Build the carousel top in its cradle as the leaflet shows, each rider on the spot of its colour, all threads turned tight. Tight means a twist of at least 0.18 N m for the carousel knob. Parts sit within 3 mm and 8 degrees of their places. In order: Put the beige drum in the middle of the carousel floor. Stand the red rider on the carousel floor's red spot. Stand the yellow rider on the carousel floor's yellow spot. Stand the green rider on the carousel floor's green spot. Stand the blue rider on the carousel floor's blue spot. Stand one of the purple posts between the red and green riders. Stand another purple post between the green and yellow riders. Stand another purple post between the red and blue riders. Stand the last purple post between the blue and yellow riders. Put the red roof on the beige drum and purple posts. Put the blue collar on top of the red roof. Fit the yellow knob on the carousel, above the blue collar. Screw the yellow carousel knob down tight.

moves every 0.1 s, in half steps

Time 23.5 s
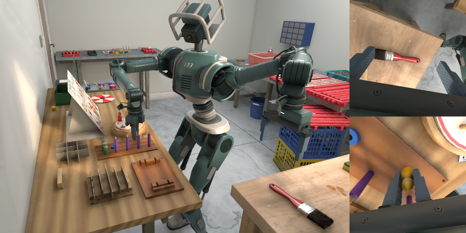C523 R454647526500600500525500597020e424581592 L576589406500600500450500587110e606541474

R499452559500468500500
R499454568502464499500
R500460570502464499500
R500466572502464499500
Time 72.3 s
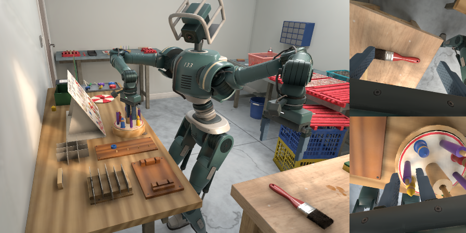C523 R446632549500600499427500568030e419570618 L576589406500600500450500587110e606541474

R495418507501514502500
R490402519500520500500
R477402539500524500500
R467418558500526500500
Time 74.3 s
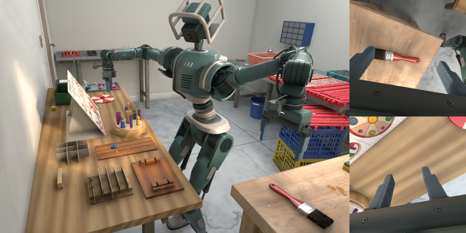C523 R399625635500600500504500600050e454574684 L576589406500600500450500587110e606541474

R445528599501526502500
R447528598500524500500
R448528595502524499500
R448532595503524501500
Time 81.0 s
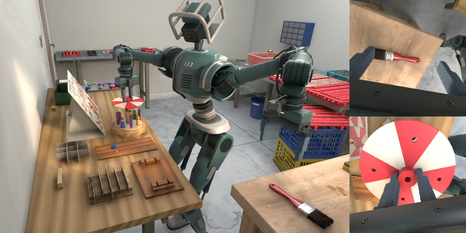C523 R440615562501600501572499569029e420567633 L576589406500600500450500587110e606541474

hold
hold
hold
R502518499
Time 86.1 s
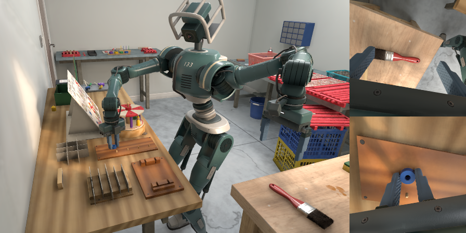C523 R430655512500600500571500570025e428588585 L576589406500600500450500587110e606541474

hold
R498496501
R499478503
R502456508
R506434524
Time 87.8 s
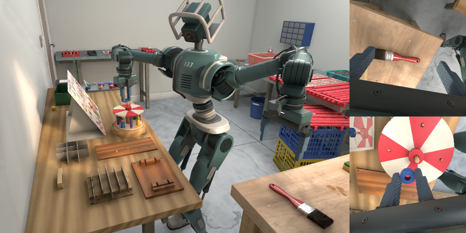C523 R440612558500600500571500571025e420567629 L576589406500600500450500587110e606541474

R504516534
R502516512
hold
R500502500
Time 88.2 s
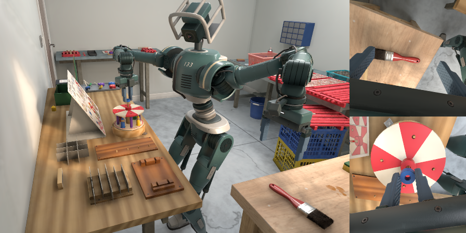C523 R440614562500600500571500571025e420568634 L576589406500600500450500587110e606541474

hold
hold
R500504500
R503508501
R503512501
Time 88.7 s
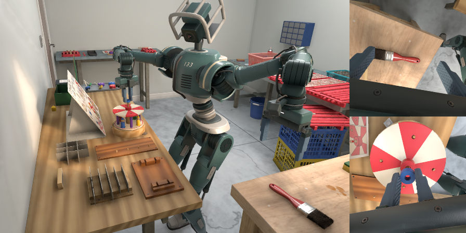C523 R441615562500600500571500571025e420569634 L576589406500600500450500587110e606541474

R500512500
R500510500
R500510500
R500510500
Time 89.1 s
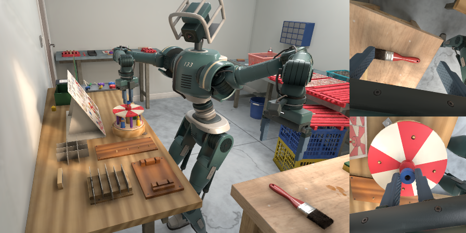C523 R441618562500600500571500570025e420570634 L576589406500600500450500587110e606541474

R500512500
R500512500
R500510500
R500510500
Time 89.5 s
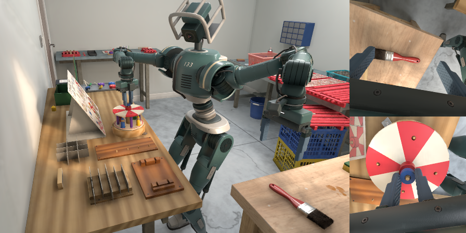C523 R441620562500600500571500570025e420571634 L576589406500600500450500587110e606541474

R500510500
R501510502
R501510502
R500508500
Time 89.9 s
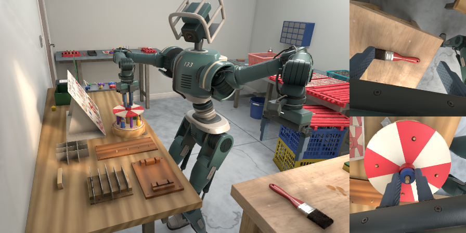C523 R441622562500600500571500570025e420572634 L576589406500600500450500587110e606541474

hold
hold
R500500500
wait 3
R500500500500500500517
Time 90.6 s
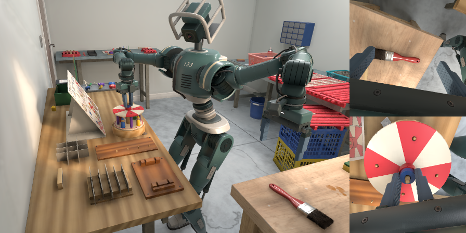C523 R441622562500600500571500570026e420572634 L576589406500600500450500587110e606541474

hold
hold
hold
hold
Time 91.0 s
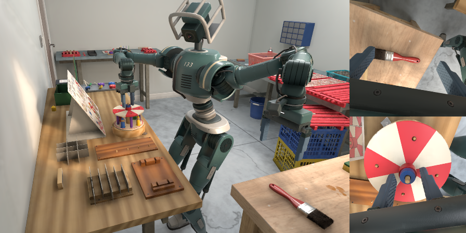C523 R441622562500600500571500570042e420572634 L576589406500600500450500587110e606541474

R500486500
R498466501500500500503
R490450512
R480446526498498501500
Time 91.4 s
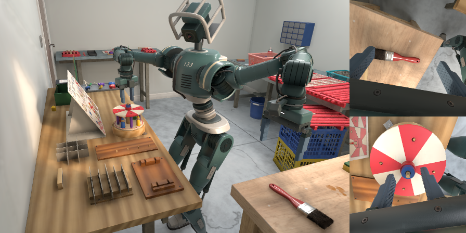C523 R439614564500600500571500571045e420569635 L576589406500600500450500587110e606541474

R462464552500494500500
R446484573499488498500
R437498587499486498500
R436502590500486500500
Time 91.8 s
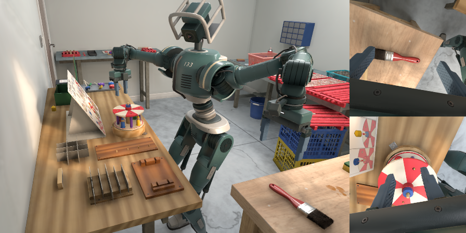C523 R428611579501600499565501576045e426570651 L576589406500600500450500587110e606541474

R444502591503486501500
R450502594503486501500
R456500597500484500500
R463500601500484500500
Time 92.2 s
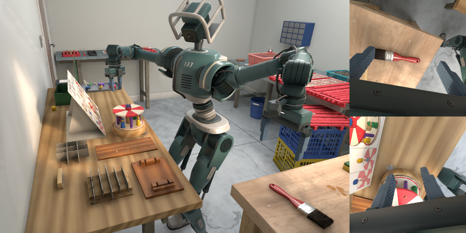C523 R418611599501600499556501583045e436572668 L576589406500600500450500587110e606541474

R471500603500486500500
R479500606503486501500
R489500608503486501500
R499500606500486500500
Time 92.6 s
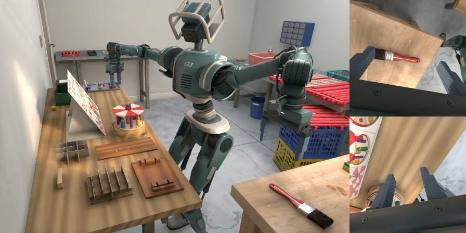C523 R414611622500600499548500588045e451573682 L576589406500600500450500587110e606541474

R509500608500486500500
R517500606500486500500e587508545
R525500604502486499500e590512539 Le502504499
R533500602502484499500e591514531
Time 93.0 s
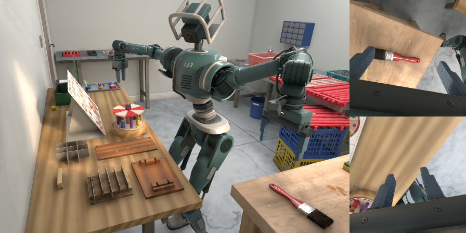C523 R418611644500600499538501592045e470575692 L576589406500600500450500587110e606541474

R540500599500484500500e594508525
R547502598500486500500e602488523
R549500594502486499500e606464512
R552500590502486499500e601456503
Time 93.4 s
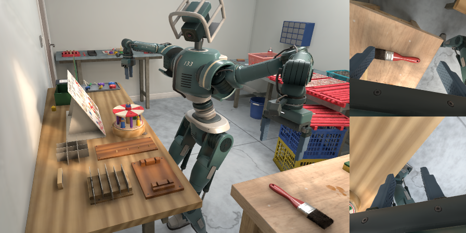C523 R428612664500600499528501596045e491572697 L576589406500600500450500587110e606540474

R543498574502490499500e580472499
R531498556500492500500e555492496
R516500530
R506502512
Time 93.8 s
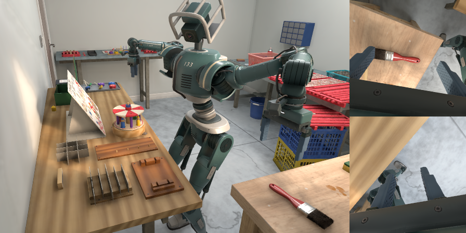C523 R434612674500600499524501597045e504569697 L576589406500600500450500587110e606541474

hold
hold
hold
R500492500e497494499 L500494500e498490501
R500478500e498480501 L500480500e498476501
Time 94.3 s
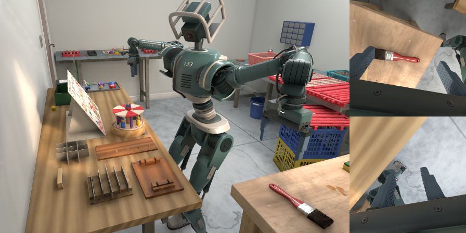C523 R434610674501600499524501597045e504569697 L576588406500600500450500587110e606540474

R500464500e498464501 L500462500e498462501
R500452500e497456499 L500450500e498454501
R500448500e497456499 L500448500e498454501
R499452498e497458499 L500452500e500456500
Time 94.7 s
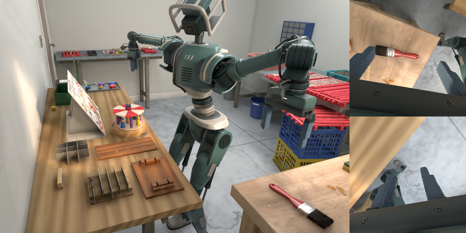C523 R434600674501600499524501597045e504560697 L576578406500600500450500587110e606532474

R500456500e498456501 L500456500e500458500
R500460500e500456500 L500460500e500458500
R500458500e500458500 L500458500e500458500
R500464500e500460500 L500464500e502460499
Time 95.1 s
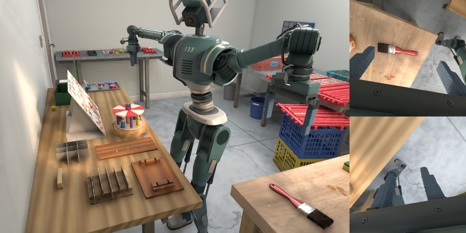C523 R434591674500600499524501597045e504551697 L576569406500600500450500587110e606523474

R500478500e502466499 L500476500e502468499
R500492500
hold
hold
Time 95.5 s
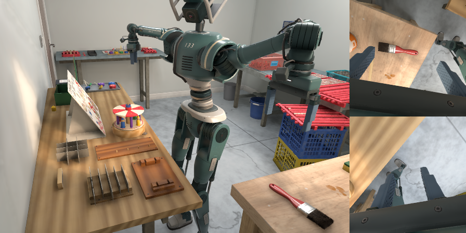C523 R434590674500600499524501597045e504547697 L576567406500600500450500587110e606519474

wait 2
B500499501
B499496505
B497492512
B495487520
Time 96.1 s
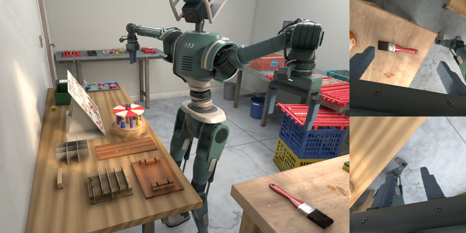C523 R432590674500600499522500597045e502547698 L578567408500600500449500586110e607519477

L501498502 B493483527
B491478533
B490475538
B489471544
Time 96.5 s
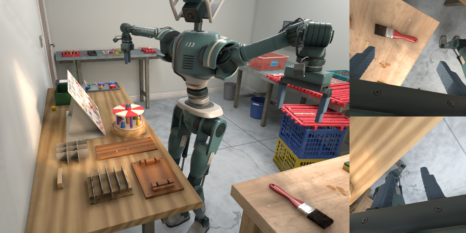C523 R422590674501600499513501599045e489547703 L592567422500600500441500581110e614519493

B489468549
B488465553
B487463556
B486461557
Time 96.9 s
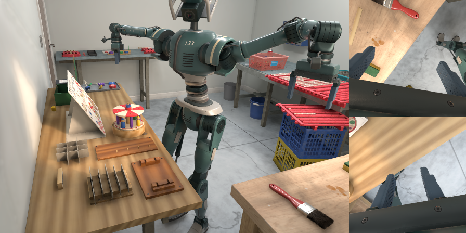C523 R405590670501600499498501600045e468547710 L611567447500600500430500571110e623519521

B486460559
B486460560
B487461560
B487462558
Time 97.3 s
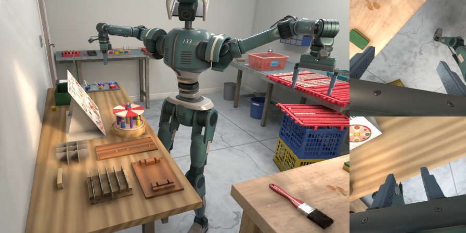C523 R387590664501600500481501598045e442547713 L629567480500600500418500558110e628519554

B487463556
B487464554
B488466551
B489469547
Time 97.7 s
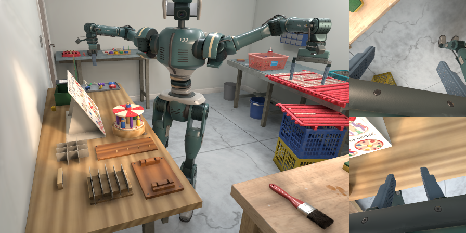C523 R372590655501600500465501594045e418547712 L640567512500600500410500544110e626519585

B490473541
B491477535
B493481529
B494485523
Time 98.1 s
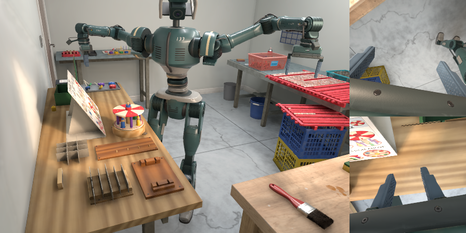C523 R362590647501600500455501590045e402547709 L644567534500600500406500534110e623519606

B496490516
B498494509
hold
hold
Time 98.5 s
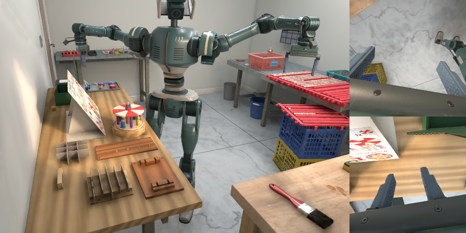C523 R360590645501600500453501588045e397547708 L645567540500600500405500531110e621519611

hold
hold
hold
hold
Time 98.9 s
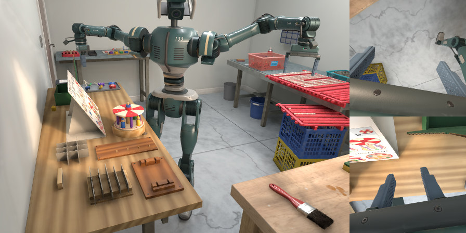C523 R360590645501600500453501588045e397547708 L645567540500600500405500531110e621519611

R478500493500502500500
R453500488
R424500481500504500500
R404500476501508502500
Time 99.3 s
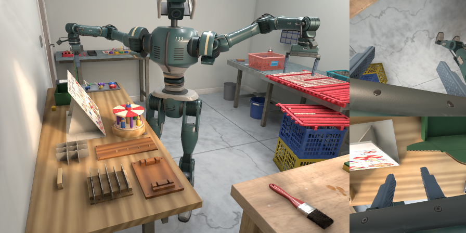C523 R348589642501600500455501589045e392546704 L645567540500600500405500531110e621519611

R393500472501508502500
R393502472501508502500e441508434
R394512474501506502500e443514430
R399526476501506502500
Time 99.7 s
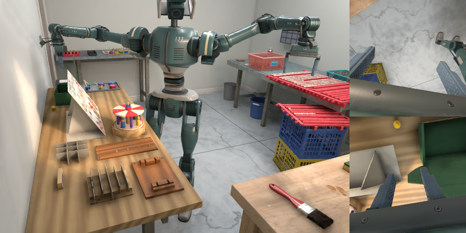C523 R326591636501600500460501591045e379548690 L645567540500600500405500531110e621519611

R416550481499506503500
R433574488499506503500
R453588496501506502500
R470596498501506502500
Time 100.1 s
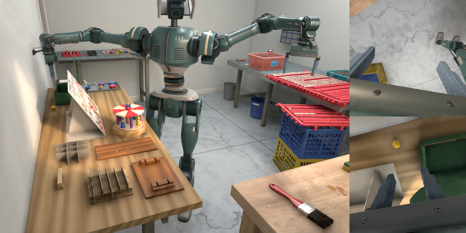C523 R314607634501600500464500593045e373549680 L645567540500600500405500531110e621518611

R481596499499506503500
R487592498499506503500
R493586495501506502500
R496584488500506500500
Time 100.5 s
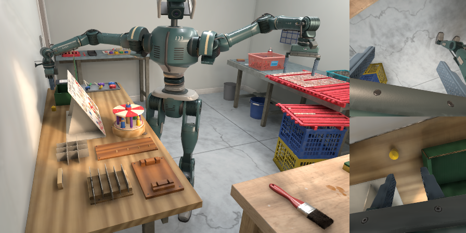C523 R311626633500600500468500595045e371551674 L645567540500600500405500531110e621518611

R499572485500506500500
R501560481500508500500
R505550475498508501500
R507548469498508501500
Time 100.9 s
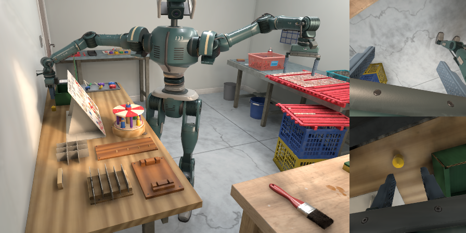C523 R312638628500600500473500596045e369554668 L645567540500600500405500531110e621518611

R507542469500508500500
R505536475500506500500
R502522486
hold
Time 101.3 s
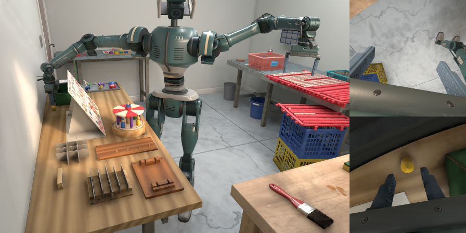C523 R312645624500600500477500597045e367557662 L645567540500600500405500531110e621518611

hold
hold
R497512499501500502500
R495528498
R496542497
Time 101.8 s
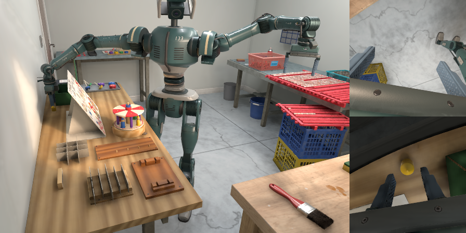C523 R312647623499600500477500597045e367558661 L645567540500600500405500531110e621518611

R497546499
R500538500
R500528500500500500460
R500516500500502500460
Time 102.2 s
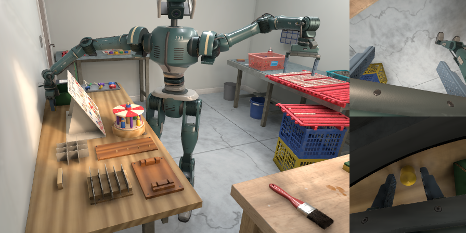C523 R312655623500600500477500597039e367561656 L645567540500600500405500531110e621518611

R500508500500500500461
hold
hold
hold
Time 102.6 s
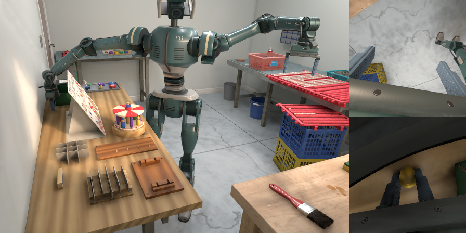C523 R312656623500600500477500597025e367562656 L645567540500600500405500531110e621518611

R500496500
R499476503
R499452507
R498430517500498500500
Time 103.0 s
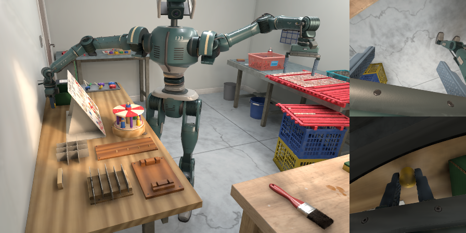C523 R311650624499600500477500597025e367559659 L645567540500600500405500531110e621518611

R495418530500494500500
R493416538500490500500
R493414538500488500500
R498406526501490497500e513482547
